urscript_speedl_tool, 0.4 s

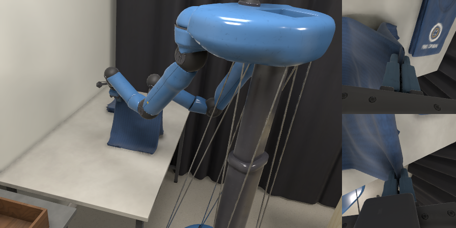R -5 698 1468, 11 83 54, 17 -55 82, 8. L -222 697 1514, 11 83 54, 17 -55 81, 7. Base. Camera 945, 5 45 89, 99 -10 0

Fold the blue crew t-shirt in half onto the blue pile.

speedl(in_tool([0.006, 0.114, -0.056, -0.30, 0.02, -0.03]), a=5) # right
rq_move(239) # right
speedl(in_tool([0.006, 0.106, -0.060, -0.30, 0.02, -0.03]), a=5) # left
rq_move(239) # left
set_base([0.000, 0.000, 0.000])
